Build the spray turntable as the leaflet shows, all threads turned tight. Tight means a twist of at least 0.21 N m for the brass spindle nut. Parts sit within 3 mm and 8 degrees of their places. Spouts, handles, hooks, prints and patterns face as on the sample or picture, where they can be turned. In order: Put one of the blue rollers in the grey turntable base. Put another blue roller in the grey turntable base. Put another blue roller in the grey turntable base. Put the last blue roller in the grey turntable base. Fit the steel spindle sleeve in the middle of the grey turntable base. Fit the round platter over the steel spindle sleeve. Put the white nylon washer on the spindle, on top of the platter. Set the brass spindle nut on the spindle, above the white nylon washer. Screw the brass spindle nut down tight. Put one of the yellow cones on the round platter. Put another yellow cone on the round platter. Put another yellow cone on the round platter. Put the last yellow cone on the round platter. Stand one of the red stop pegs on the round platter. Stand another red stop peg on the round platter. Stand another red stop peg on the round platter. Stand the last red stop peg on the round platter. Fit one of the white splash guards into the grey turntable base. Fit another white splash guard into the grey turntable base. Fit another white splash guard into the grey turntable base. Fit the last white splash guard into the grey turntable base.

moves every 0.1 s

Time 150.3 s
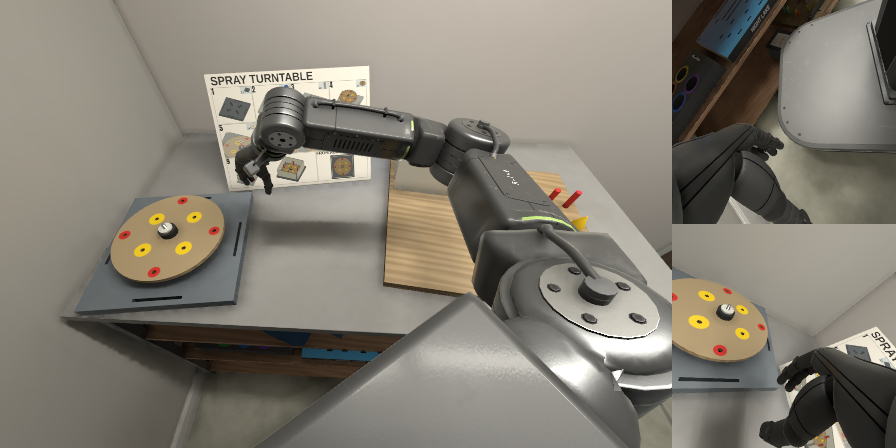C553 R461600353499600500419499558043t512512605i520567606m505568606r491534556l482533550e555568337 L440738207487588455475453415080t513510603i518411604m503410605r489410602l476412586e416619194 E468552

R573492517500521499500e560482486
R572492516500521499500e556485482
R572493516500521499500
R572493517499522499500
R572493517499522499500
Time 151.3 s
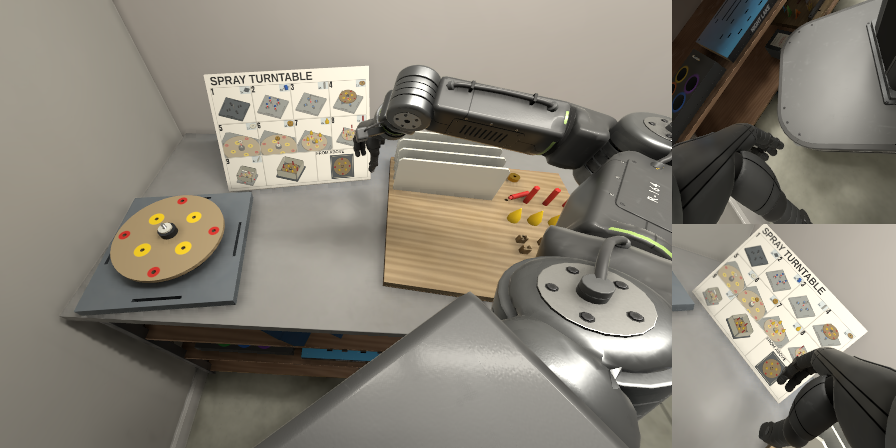C553 R519594368499600500466500594044t513511605i520567606m505568606r491534556l482533550e598555317 L439738207487588455475453415080t513510603i518411604m503410605r489410602l476412586e416618195 E468552

R571493516500521499500
R571493516500521499500
R571493516500521499500
R571492516500521499500
R571492516500522499500
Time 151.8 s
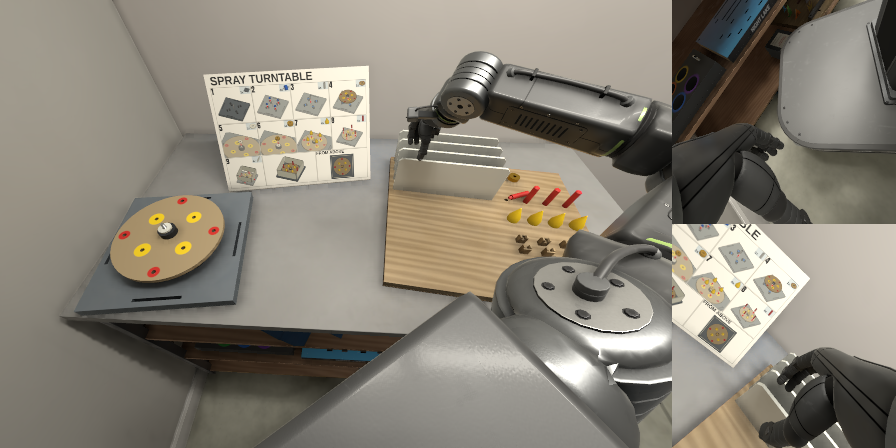C553 R548592376499600500495500600044t513511605i520567606m505568606r491534556l482533550e608550304 L439738207487588455475453415080t513510603i518411604m503410605r489410602l476412586e416618195 E468552

R571493516500522500500
R571493516501521500500
R571493516501521499500
R571494516501521499500e505499490
R571497516500521499500e503501494
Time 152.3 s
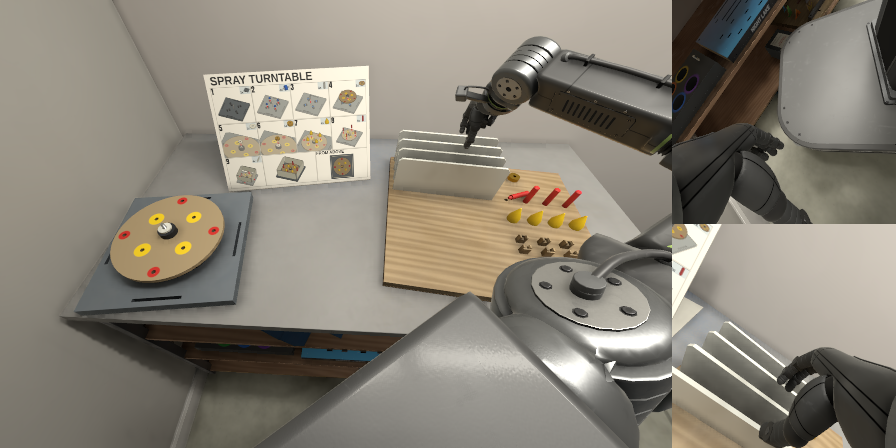C553 R574590383499600500522500598044t513511605i520567606m505568606r491534556l482533550e612546296 L439738207487588455475453415080t513510603i518411604m503410605r489410602l476412586e416618195 E468552

R571500516500521499500
R570505516500521499500
R569509516500521499500
R568516515501521499500
R565523515501520499500
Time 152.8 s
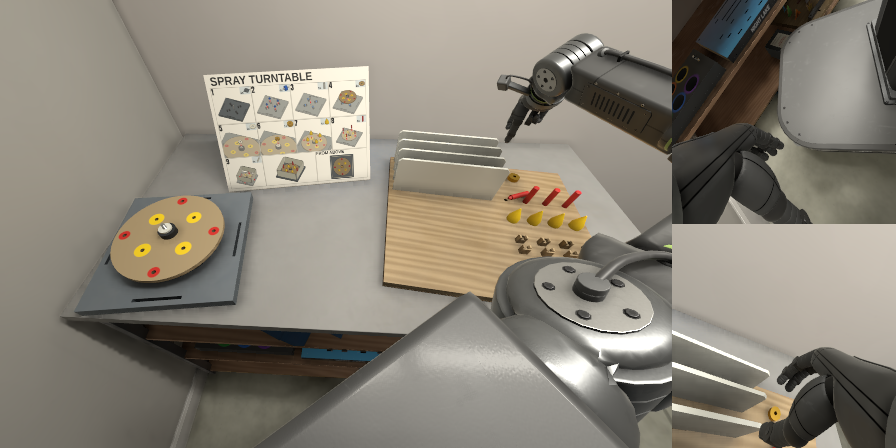C553 R602592390499600500549501587044t513511605i520567606m505568606r491534556l482533550e611547297 L439738207487588455475453415080t513510603i518411604m503410605r489410602l476412586e416619195 E468552

R560533513501519499500
R553543512500516499500
R543553510500513499500
R532559507500510499500
R520555504
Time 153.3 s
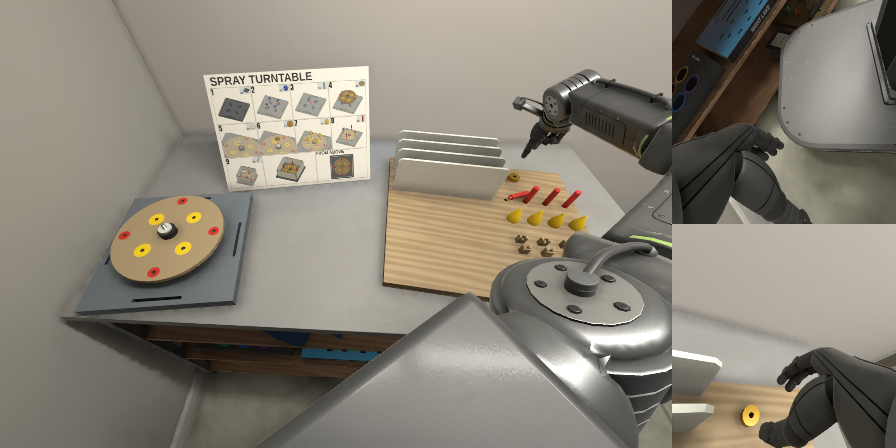C553 R626610397499600500569501572044t513511605i520567606m505568606r491534556l482533550e607551305 L439738207487588455475453415080t513510603i518411604m503410605r489410602l476412586e416619195 E468552

R510546501501504499500
R504530500
hold
hold
hold
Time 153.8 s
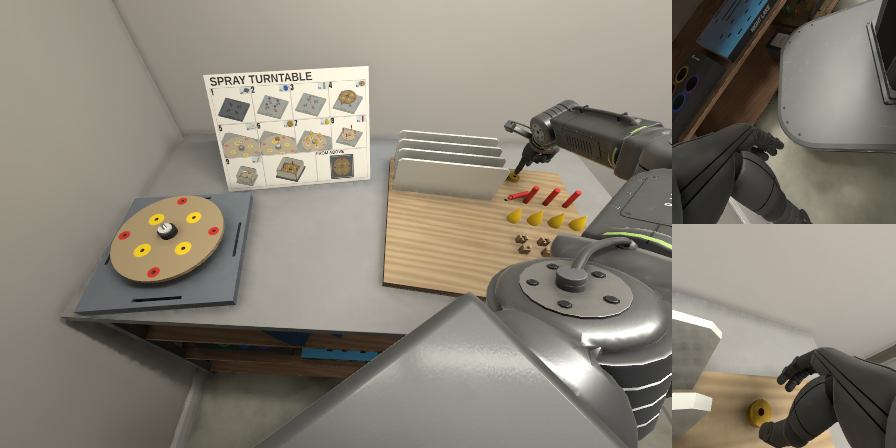C553 R629622397499600500572500570044t513511605i520567606m505568606r491534556l482533550e604555309 L439738207487588455475453415080t513510603i518411604m503410605r489410602l476412586e416619195 E468552

hold
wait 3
R498499498
R497499498
hold
hold
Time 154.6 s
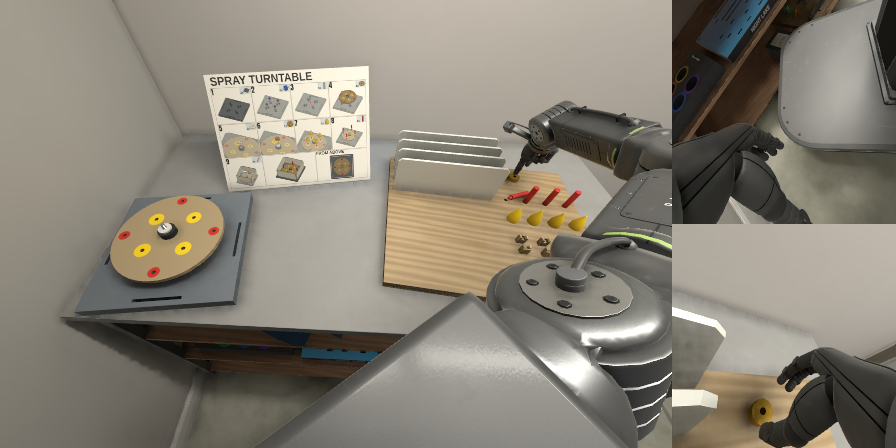C553 R628623397499600500572500570044t513511605i520567606m505568606r491534556l482533550e604555309 L439738207487588455475453415080t513510603i518411604m503410605r489410602l476412586e416619195 E468552

hold
R500509498
R500518498500499499500
R500524498
R501524498
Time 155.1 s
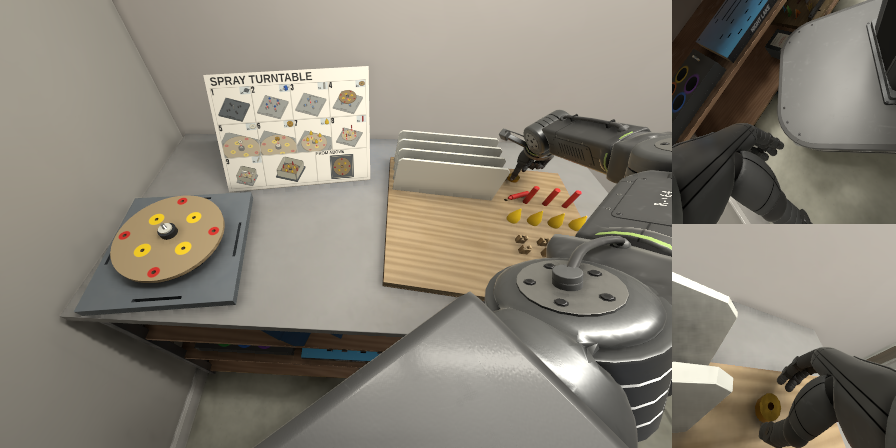C553 R628627397500600500571500570044t513511605i520567606m505568606r491534556l482533550e603556310 L439738207487588455475453415080t513510603i518411604m503410605r489410602l476412586e416619195 E468552

R500517499
hold
hold
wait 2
Rt500503500i500497500m500497500
Rt500505500i500495500m500494500
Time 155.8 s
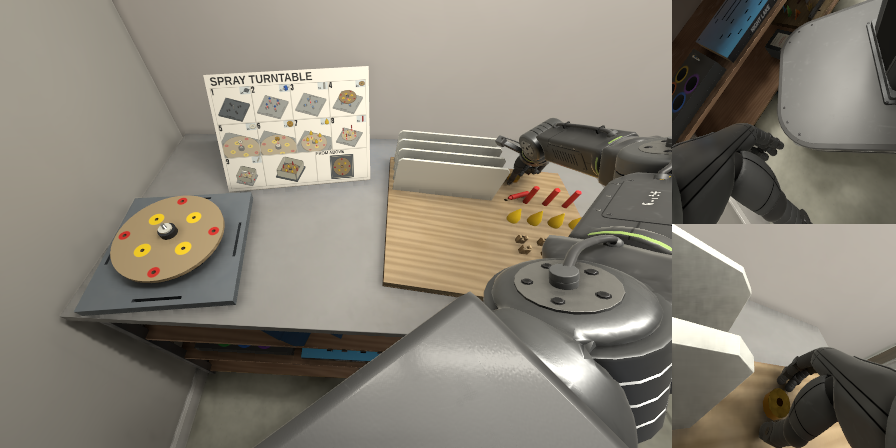C553 R628632397500600500571500570043t513511605i520567606m505567606r491534556l482533550e602558311 L439738207487588455475453415080t513510603i518411604m503410605r489410602l476412586e416619195 E468552

Rt500505500i500495500
Rt500505500i500494500m500494500
Rt500505500i500494500m500494500
Rt500505500i500494500m500494500
Rt500505500i500494500m500494500
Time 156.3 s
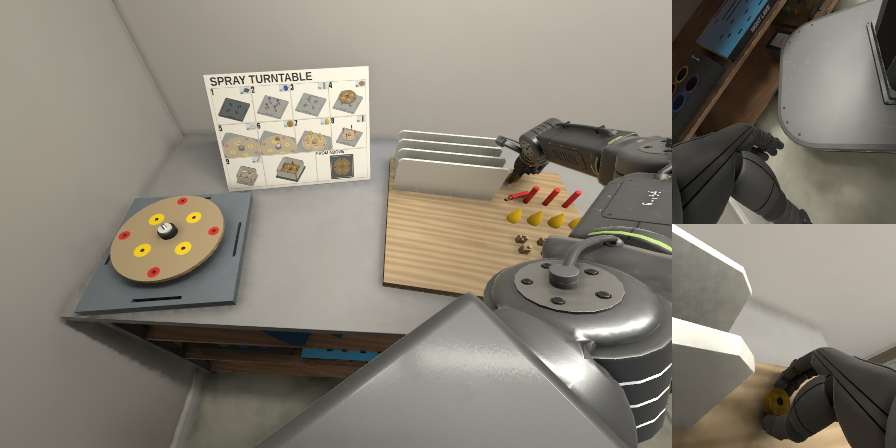C553 R628632397500600500571500570028t513518605i520559606m505558606r491534556l482533550e602558311 L439738207487588455475453415080t513510603i518411604m503410605r489410602l476412586e416619195 E468552

Rt500505500i500494500m500494500
Rt500503499i500498499m500498499
Rt500509498i499497499m500497498r500500499l500500499
Rt501514496i499495498m500496497r500500497l500500498
Ri499494498m500495497
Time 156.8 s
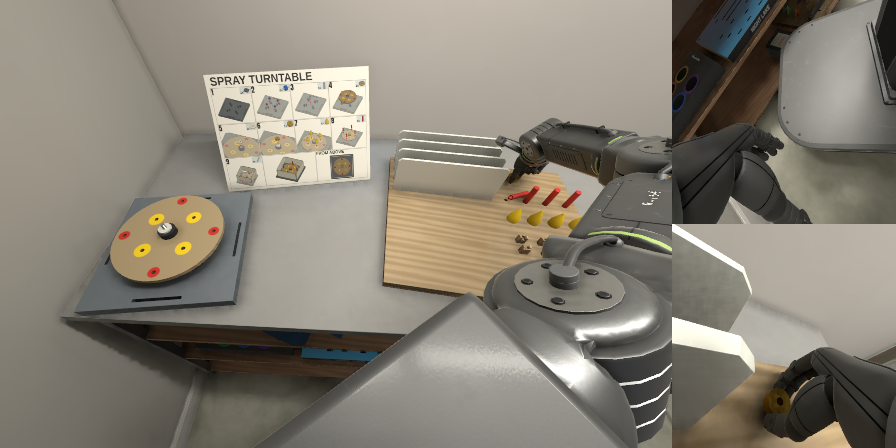C553 R628632397500600500571500570023t513520605i520556606m505555605r491534555l482533549e602558311 L439738207487588455475453415080t513510603i518411604m503410605r489410602l476412586e416619195 E468552

R499497498t501514497i499493498m500493498l501500498
R499492498t501513497i499492498r500500498l501500498
R499484498r500500498
R498470498m500494498r500500498l500500498
R496456498500499500500
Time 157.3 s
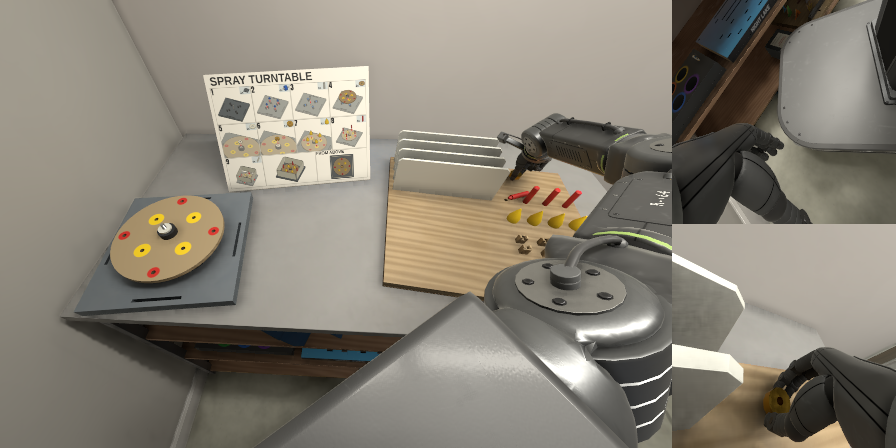C553 R628629397500600500571500570022t513521604i520556605m505555606r492534551l483533546e603556310 L439738207487588455475453415080t513510603i518411604m503410605r489410602l476412586e416619195 E468552

R488444497500496500500r500500498l500500498
R480438495500493500500
R469439493500488500500
R458444491500484500500r500501498l500501499e513488478
R448454489500481500500
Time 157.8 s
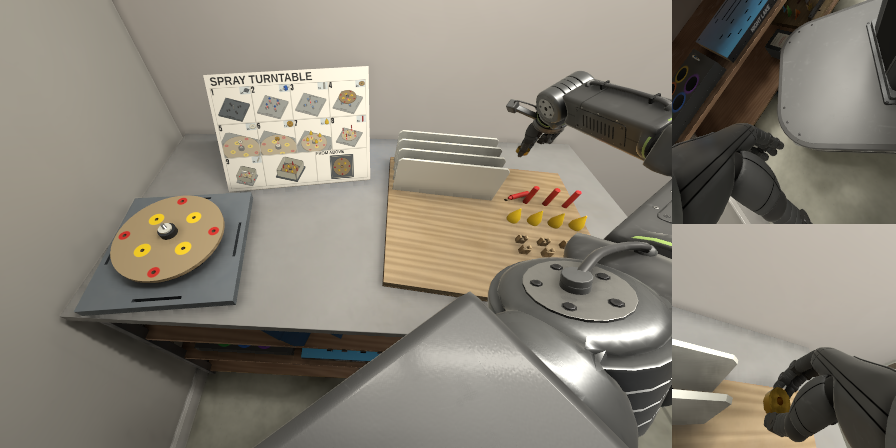C553 R619605395501600500563499578022t513521604i520556605m505555606r492534549l482534544e609549302 L439738207487588455475453415080t513510603i518411604m503410605r489410602l476412586e416619195 E468552

R441464487500478501500
R436476486499476501500
R433485486499475501500
R431493486499475501500
R431498486500475501500
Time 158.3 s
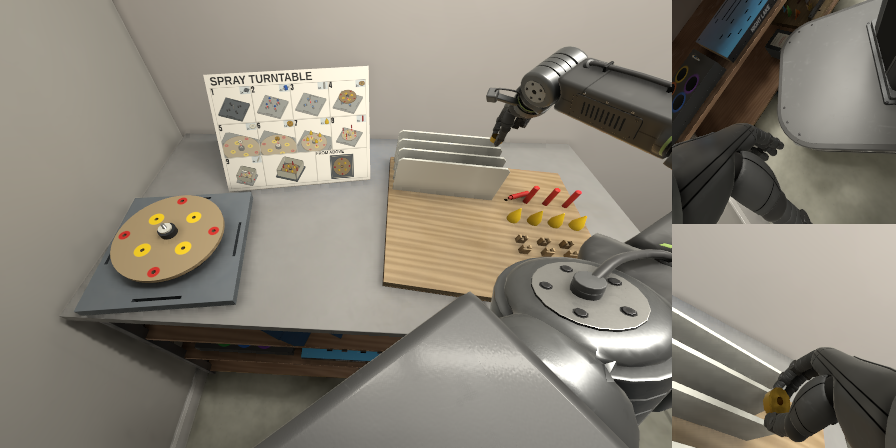C553 R597595391501600500538500592022t513521604i520556605m505555606r492535548l482534543e612547297 L439738207487588455475453415080t513510603i518411604m503410605r489410602l476412586e416619195 E468552

R431502486500475501500
R431503486500475500500
R431504486500475500500
R431505486500475501500
R431505486499475501500
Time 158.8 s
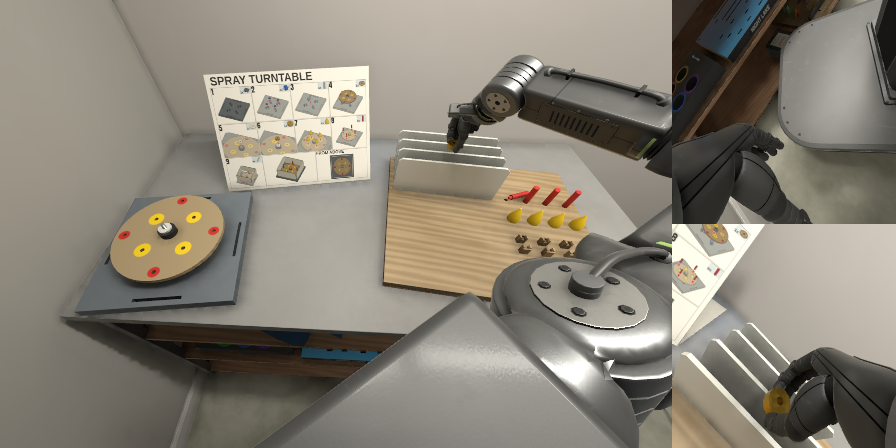C553 R567597385501600501501499600022t513521604i520556605m505555606r492535548l482534543e610548299 L439738207487588455475453415080t513510603i518411604m503410605r489410602l476412586e416619195 E468552

R433505486499475501500
R442504488500478501500
R454503490500483501500
R471501493500489501500
hold
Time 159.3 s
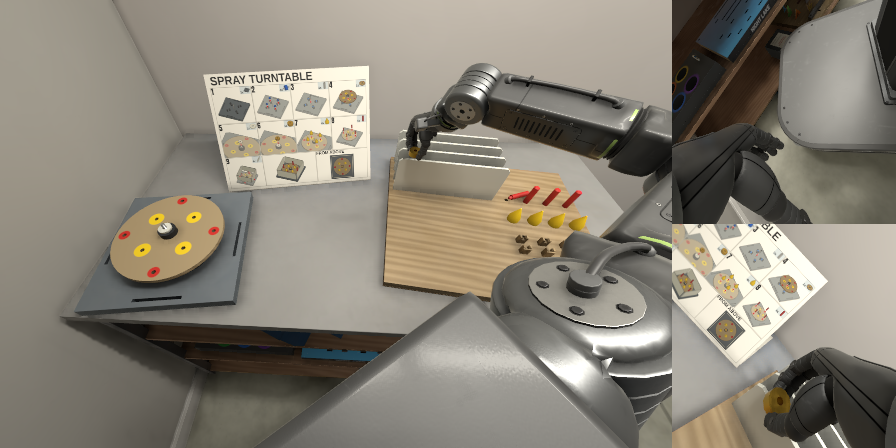C553 R545598380500600500473500596022t513521604i520556605m505555606r492535548l482534543e607551306 L439738207487588455475453415080t513510603i518411604m503410605r489410602l476412586e416619195 E468552

R494499497500498500500
hold
hold
R500499499
B503504500
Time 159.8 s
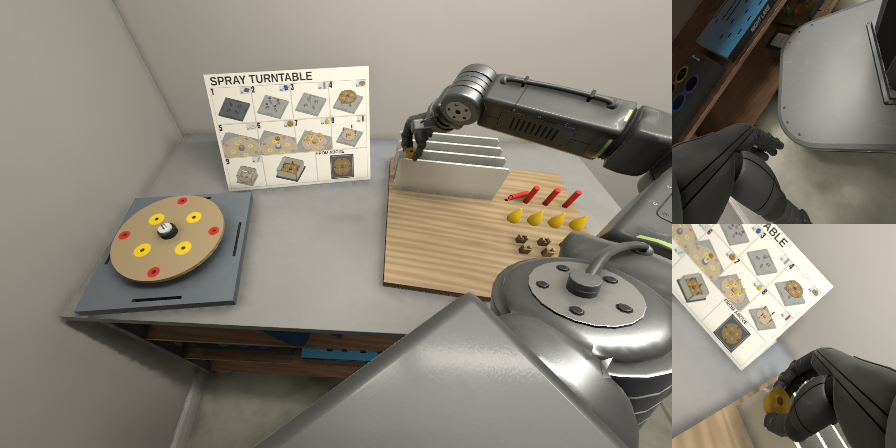C553 R544598380500600500472500596022t513521604i520556605m505555606r492535548l482534543e606551306 L439738207487588455475453415080t513510603i518411604m503410605r489410602l476412586e416619195 E468552

B510514500
B517525500
B521532501
B520530501
B514519501
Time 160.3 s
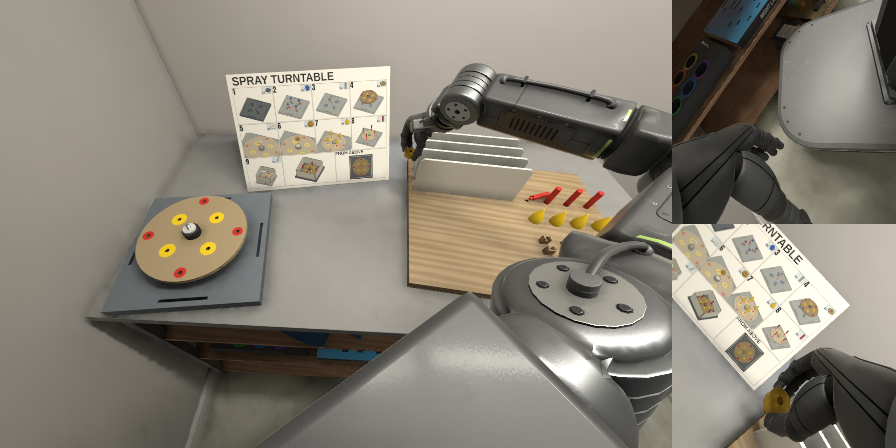C553 R544598380501600500472500596022t513521604i520556605m505555606r492535548l482534543e607551306 L440738207487589455475454415080t513510603i518411604m503410605r489410602l476412586e417618195 E468552

hold
hold
hold
hold
hold
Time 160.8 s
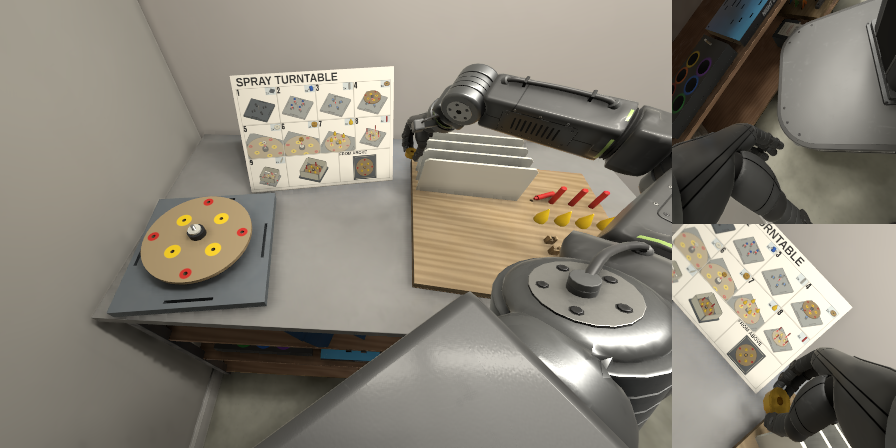C553 R544599380500600500472500596022t513521604i520556605m505555606r492535548l482534543e605551306 L438738207487588455475453415080t513510603i518411604m503410605r489410602l476412586e414619195 E468552

hold
hold
hold
R488497494500495500500t502513497r500501499l500501499
R473496490500490500500
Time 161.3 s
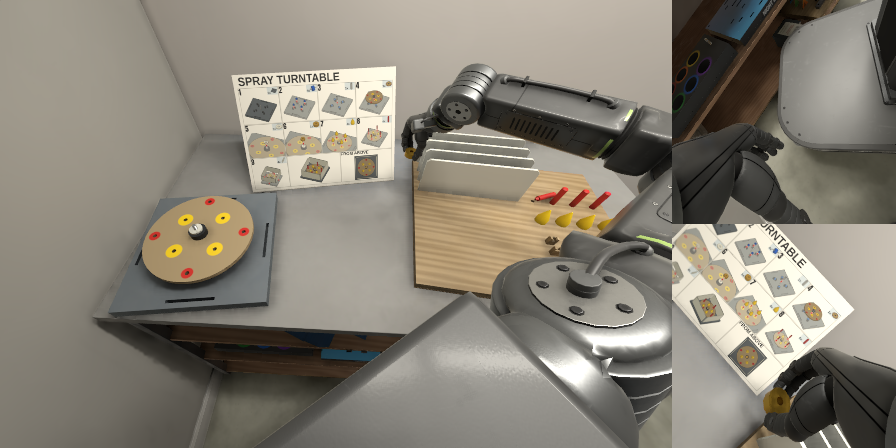C553 R543598380500600500471500596022t513521605i520556605m505555606r492535548l482535543e606551307 L439738207487588455475453415080t513510603i518411604m503410605r489410602l476412586e415619195 E468552

R455496484500484500500
R443499480500479500500
R437501478500476500500
R434503477500475500500
R433504476500475501500
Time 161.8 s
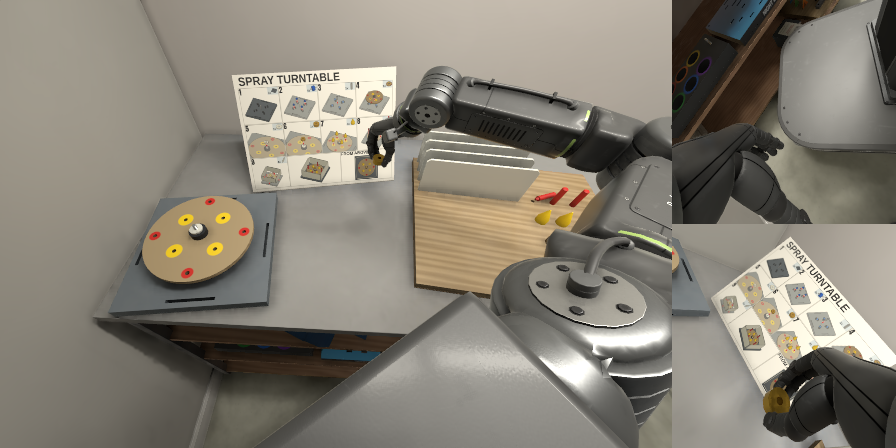C553 R522598372501600500445500584022t514521605i520556605m505555606r492536547l482535542e599556315 L439738207487588455475453415080t513510603i518411604m503410605r489410602l476412586e416619195 E468552

R433505475500475501500
R433505475500475501500
R433505476500474501500e461516529
R432506476500474501500e456514529
R432506476500475500500
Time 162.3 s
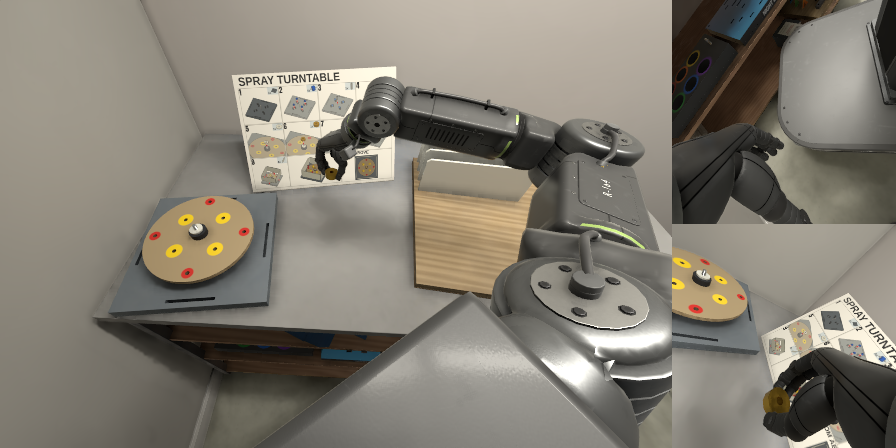C553 R494601363500600500419500559022t514521605i520556605m505555606r492536547l482535542e585563326 L439738207487588455475453415080t513510603i518411604m503410605r489410602l476412586e416619195 E468552

R433506476500475500500
R433506476501475501500
R433506476501475501500
R433506476500475501500
R433506476500475501500
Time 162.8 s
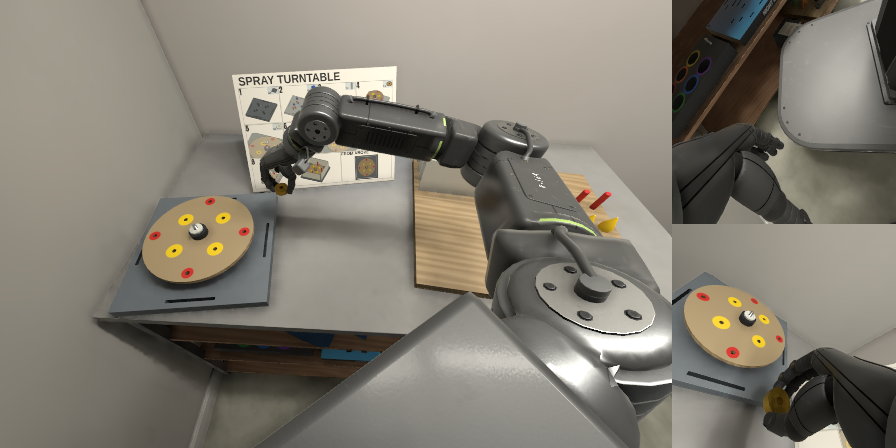C553 R470604354500600500405500531022t514521605i520556605m505555606r492536547l482535542e563568335 L440738207487588455475453415080t513510603i518411604m503410605r489410602l476412586e416618195 E468552

R433506476500475501500
R433507476500474501500
R434507476500475501500e432504501
R434507476500475501500
R436506477501476501500
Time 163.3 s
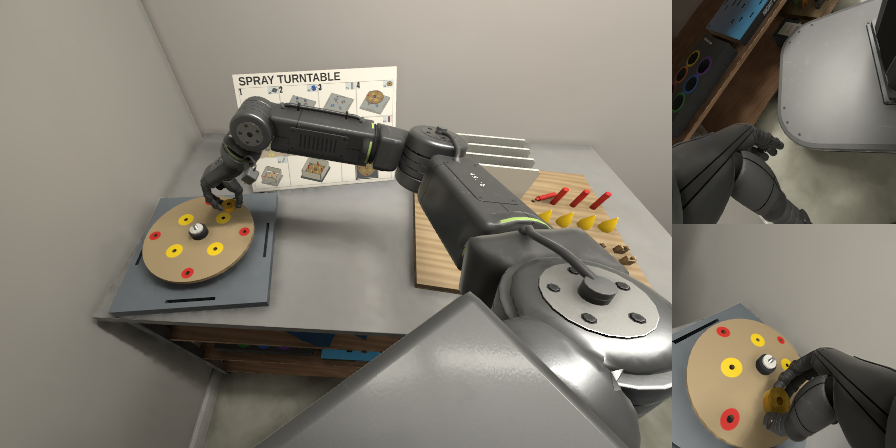C553 R440607343500600499400500492022t514521605i520556605m505555606r492536547l482535542e536571337 L440738207487588455475453415080t513510603i518411604m503410605r489410602l476412586e416618194 E468552

R444505480501479501500
R456503483501483501500
R473502489500489501500
hold
Rt500513497
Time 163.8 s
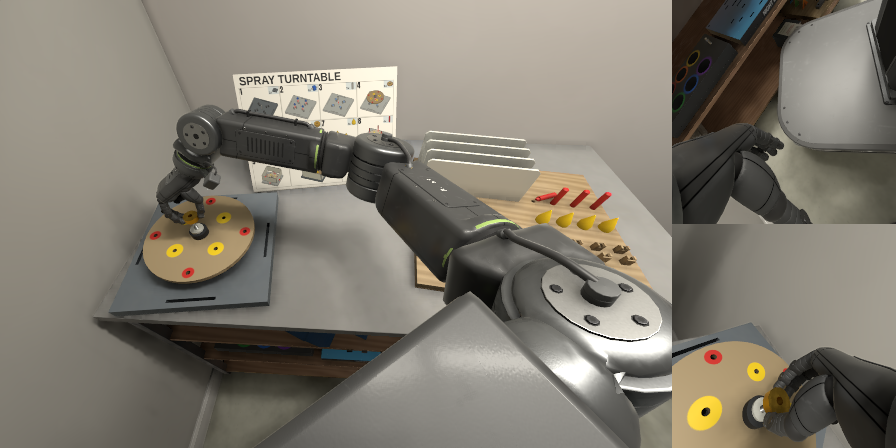C553 R424609337500600500405500470022t514521605i520556605m505555606r492536547l482535542e517572332 L440738207487589455475454415080t513510603i518411604m503410605r489410602l476412586e417618195 E468552

R500499500
hold
hold
hold
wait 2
R503499500
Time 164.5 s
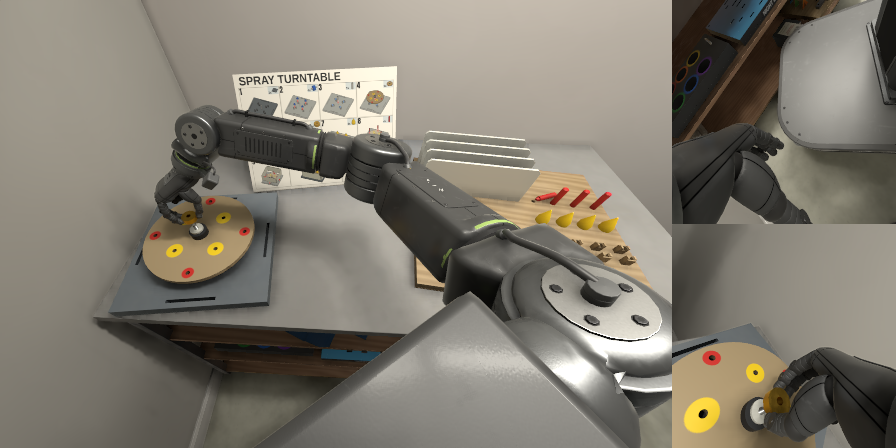C553 R423609337499600499405499469022t513521605i520556605m505555606r492536547l482535542e517572332 L440738207487589455475453415080t513510603i518411604m503410605r489410602l476412586e416618194 E468552

R503500501
hold
hold
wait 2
R500503499501500499500
R499507499
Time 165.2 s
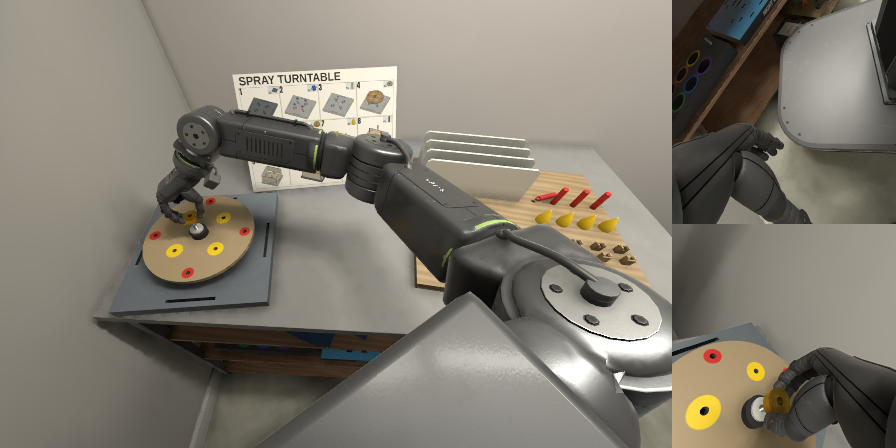C553 R423609337499600499405499469022t513521605i520556605m505555606r492536547l482535542e517572332 L440738207487589455475453415080t513510603i518411604m503410605r489410602l476412586e416618194 E468552

R499509499
R500508499
R500506499
R499505499
R500505499
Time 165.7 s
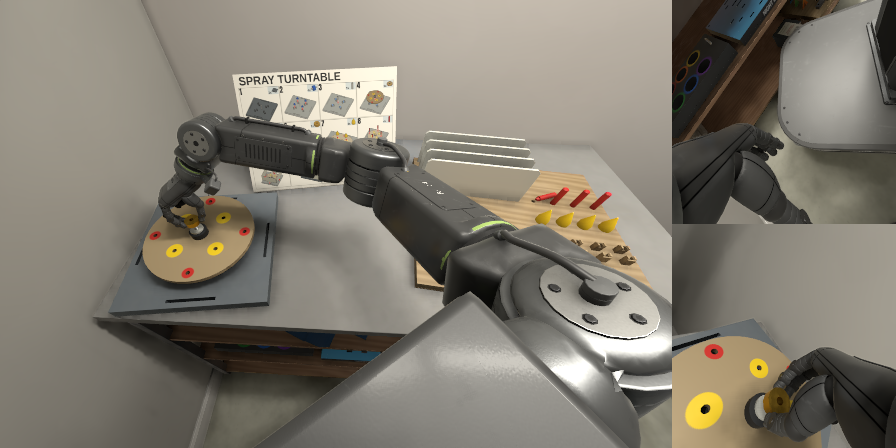C553 R422613337500600500405500469022t513521605i520556605m505555606r492536547l482535542e516573331 L440738207487589455475453415080t513510603i518411604m503410605r489410602l476412586e416618194 E468552

R501504499
hold
hold
hold
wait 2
R501501500
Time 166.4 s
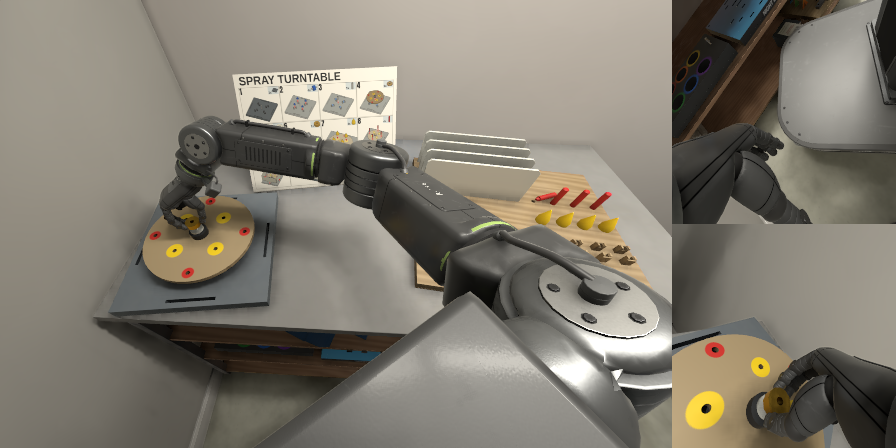C553 R422614337500600500405500469022t513521605i520556605m505555606r492536547l482535542e516574331 L440738207487589455475453415080t513510603i518411604m503410605r489410602l476412586e416618194 E468552

R501503500500502500500
R502503500500512500500
R502502500500524500500
R502501499500539501500
R502500500500550501500
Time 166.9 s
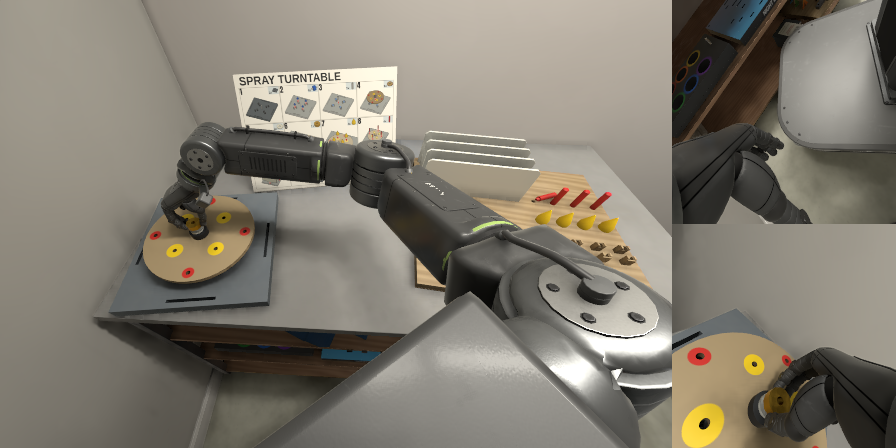C553 R422615337501600500400501491022t512521604i520556605m505555606r492536547l482535542e519575332 L440738207487589455475454415080t513510603i518411604m503410605r489410602l476412586e416618195 E468552

R502500499500557501500e502496502
R502500500501561501500
R502499499501562501500e481493495
R502499499501563501500e472481494
R501500498501562501500t503512497m499492497e461463492
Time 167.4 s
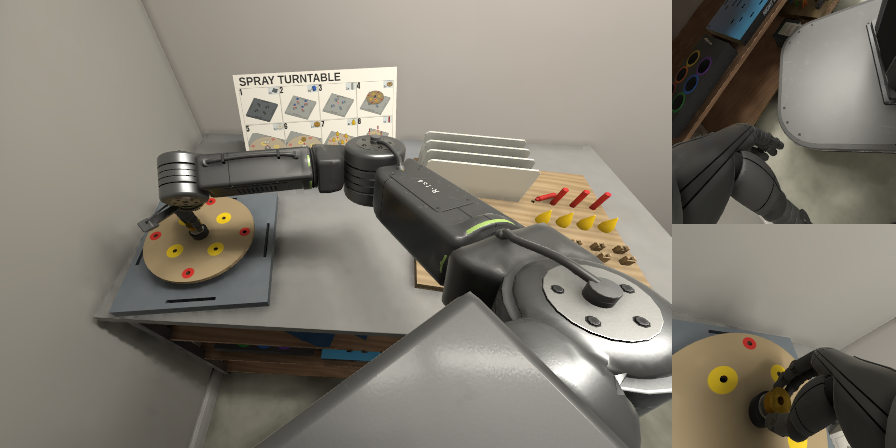C553 R423615337501600499432501573022t511521604i520556605m505556606r492536547l482535542e515572332 L440738207487589455475453415080t513510603i518411604m503410605r489410602l476412586e417619194 E468552

R501500498501562500500e449438486
R502500499501562500500e441424474 Le500501501
R503500500502563499500e435426459
R504499501502564499500e435441446
R503497501503561499500t504510498i498490498e437461437
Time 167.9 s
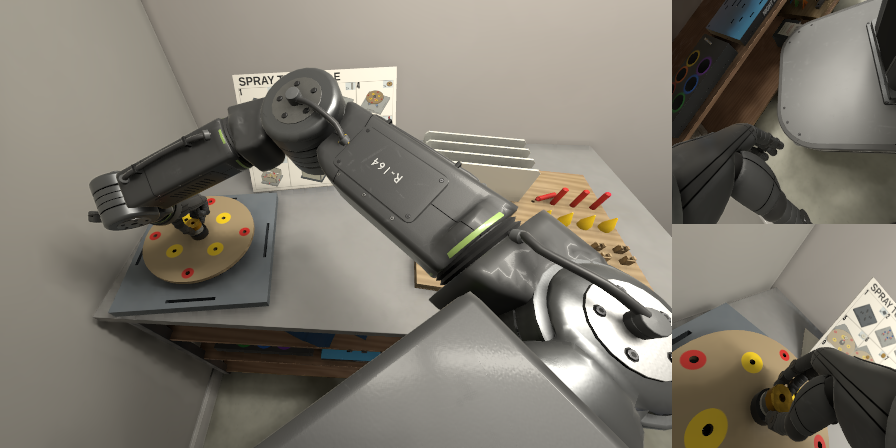C553 R423617337501600499511501599021t513522604i521557606m504555605r492536547l482535542e494546321 L440738207487589455475454415080t513510603i518411604m503410605r489410602l476412586e417619195 E468552

R501495501503545500500e455480449
Rm501495498e475492469
hold
hold
hold
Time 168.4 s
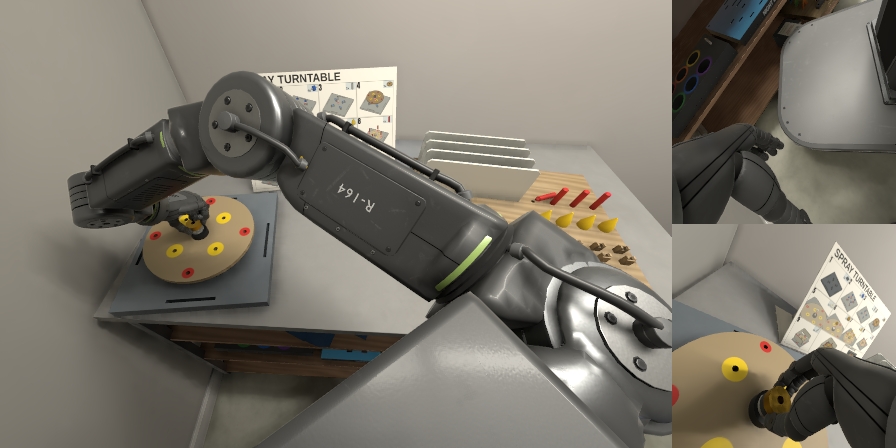C553 R423616337501600501540499591021t513520605i520555606m505554605r492536547l482535542e483541308 L440738207487589455475453415080t513510603i518411604m503410605r489410602l476412586e416618195 E468552

Rt503514497i499492498
R500496500500499500500t501507499i500496499m500498500
R500496500500497500500t501500500i500499500m500499500
R500496500500490500500t500499500i500501500m500501500e507498508
R500497500499480500500t501499500i500502500m500502500e515495516
R501499500499466500500t501498500i500503500e527497529
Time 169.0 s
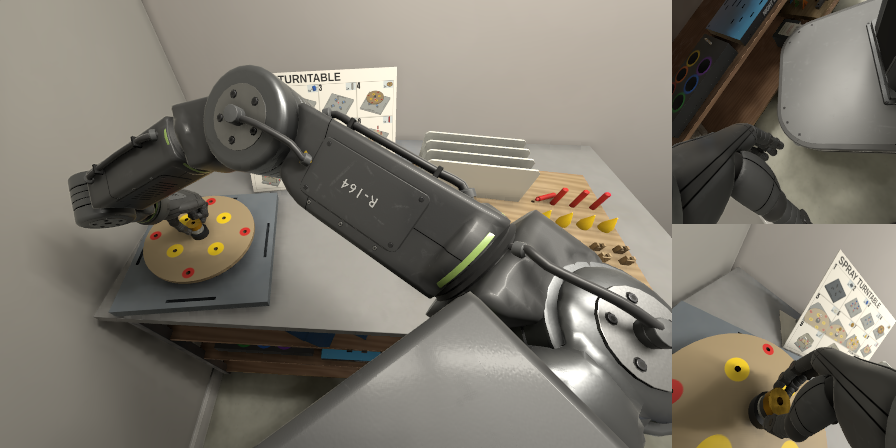C553 R423616337501600501535499594025t512519605i520557606m505555606r492536547l482535542e485540310 L440738207487589455475454415080t513510603i518411604m503410605r489410602l476412586e417619195 E468552

R501499500499452501500t500497500m500502500e539499539
R501498499499442501500t500494499i500507499m500508499r500500502l500499503
R501498498499437501500t500497499m500508499r500499503l500499502e551508542
R501498498500435501500i500504500m500505500r500498504l501498505e553515539
R502498499500434501500t500501500i500501500r500500504l500499502
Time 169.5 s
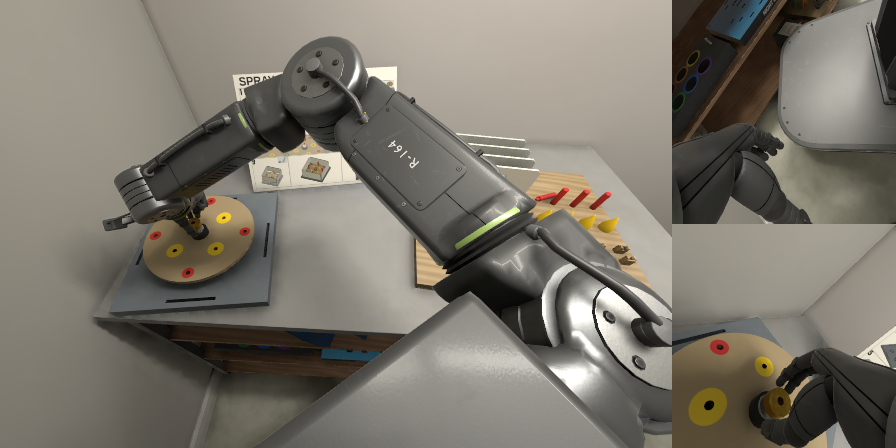C553 R423615337501600500465501594037t513514604i520564605m505563605r492535549l482534545e502541326 L440738207487589455475453415080t513510603i518411604m503410605r489410602l476412586e416618195 E468552

R502498500500433501500r500500503l501498503
R502498500500433501500r500500503l500499502
R502498500500435501500
R501498501499438502500l500500501
R500498502499440502500r500500501l500500501
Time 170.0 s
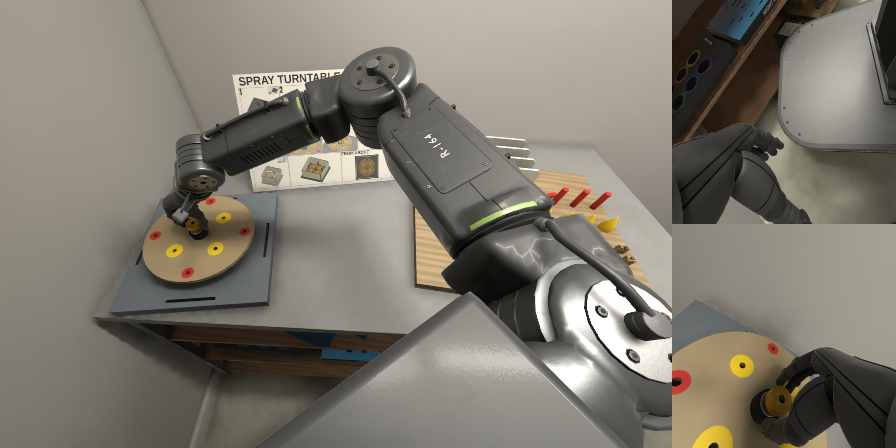C553 R423615337503600500404502529036t513515604i520564605m505564605r492534554l482532549e516546334 L440738207487589455475453415080t513510603i518411604m503410605r489410602l476412586e416618195 E468552

R499498502499438502500r500500501
R500498501498436502500
R501499499498434502500l500501501e462531482
R501499498498439502500
R501498496498457503500
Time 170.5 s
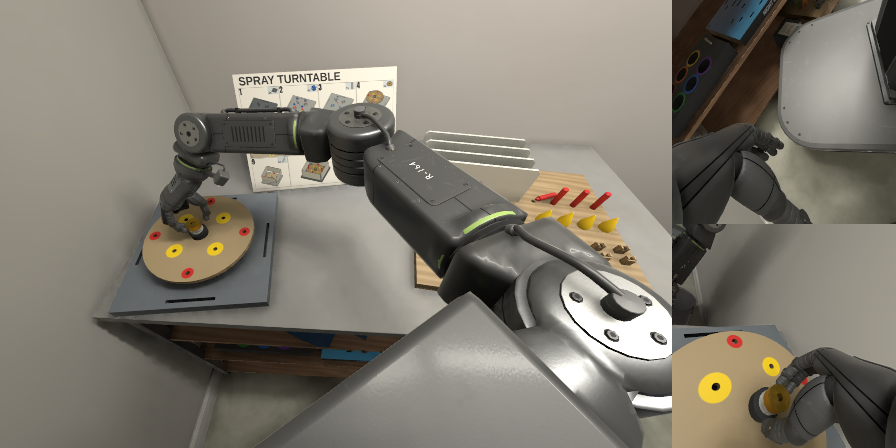C553 R423615338502600501416502445036t513515604i520564605m505564605r492534555l482533550e508561330 L440738207487588455475453415080t513510603i518411604m503410605r489410602l476412586e416618194 E468552

hold
R502499498500491501500
hold
hold
hold
Rt500501500i500499500m500499500
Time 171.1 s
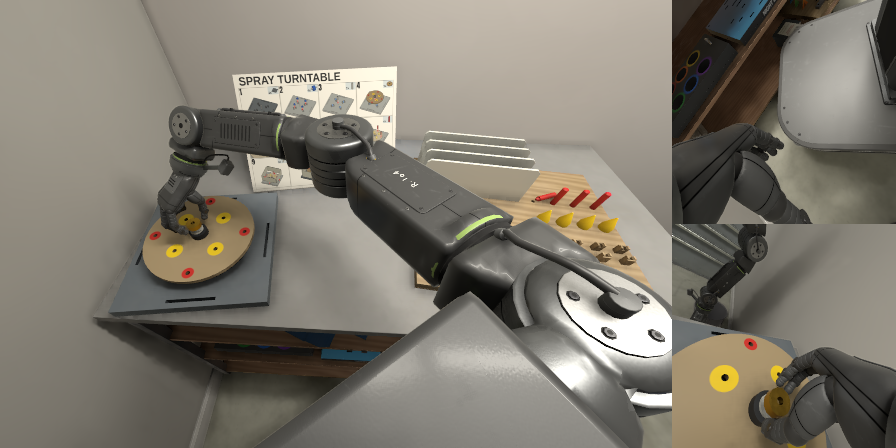C553 R423615337500600500435500424036t513515604i520564605m505564605r492534555l482533550e502562327 L440738207487589455475453415080t513510603i518411604m503410605r489410602l476412586e416618195 E468552

R501499499t500505500i500495500m500495500
Rm500495500
Rt500504500i500495500m500495500
Rt500504500i500495500m500495500
Rt500504500i500495500m500495500
Rt500501500i500499500m500500499
Rt500504499i499497499m500497499
